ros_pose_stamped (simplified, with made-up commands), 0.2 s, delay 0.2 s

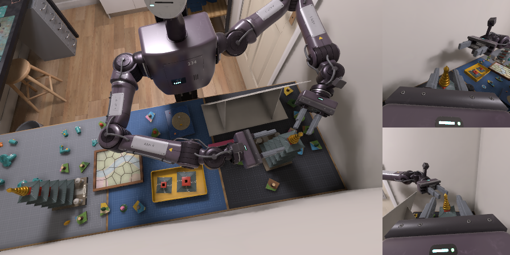R 521 220 322, -3 100 0, 100 3 0, 50. L 496 340 291, 70 -66 -27, -68 -73 4, 34. Base. Camera 648 -43 897, -39 2 -92, 23 97 -8
right_pose: {position: {x: 0.5207, y: 0.2197, z: 0.3215}, orientation: {x: -0.493, y: -0.509, z: -0.491, w: 0.506}}
right_gripper: {position: 0.0503}
left_pose: {position: {x: 0.4956, y: 0.3397, z: 0.2915}, orientation: {x: 0.744, y: -0.280, z: 0.558, w: 0.237}}
left_gripper: {position: 0.0341}
base: {forward: 0.0000, left: 0.0000, turn_left: 0.000}

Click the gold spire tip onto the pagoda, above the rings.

right_pose: {position: {x: 0.5208, y: 0.2196, z: 0.3215}, orientation: {x: -0.493, y: -0.509, z: -0.492, w: 0.506}}
left_pose: {position: {x: 0.4621, y: 0.3837, z: 0.3095}, orientation: {x: 0.745, y: -0.280, z: 0.557, w: 0.237}}
